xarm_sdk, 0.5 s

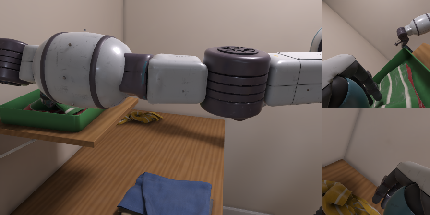R 853 -548 167, 10 -2 -99, 25 -97 4, 45, tips 21 25 154, 30 91 155, 6 91 155. L 941 285 414, 29 -44 -85, -4 88 -47, 22, tips 22 -37 153, 30 -79 154, 6 -80 154. Base. Camera 468 974 669, 20 -92 -33, -97 -23 4
right.set_servo_cartesian([853.3, -548.3, 167.5, 177.4, -5.1, 14.6])
right.set_gripper_position(320)
right.move_thumb(20.9, 25.5, 153.7)
right.move_index(29.7, 90.7, 154.6)
right.move_middle(6.0, 90.8, 154.7)
left.set_servo_cartesian([940.5, 285.4, 413.7, -151.1, 13.9, -169.7])
left.set_gripper_position(159)
left.move_thumb(21.6, -36.8, 153.1)
left.move_index(29.9, -79.1, 154.4)
left.move_middle(5.8, -79.6, 154.2)
base.move(0.0, 0.0, 0.0)

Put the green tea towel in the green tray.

right.set_servo_cartesian([853.3, -548.3, 167.4, 177.4, -5.1, 14.6])
right.set_gripper_position(319)
right.move_thumb(21.0, 25.2, 153.7)
right.move_index(29.7, 90.0, 154.6)
right.move_middle(6.0, 90.1, 154.6)
left.set_servo_cartesian([942.0, 306.1, 430.4, -151.1, 13.9, -169.7])
left.set_gripper_position(163)
left.move_thumb(21.8, -36.4, 153.2)
left.move_index(29.8, -78.9, 154.3)
left.move_middle(5.6, -80.4, 154.9)
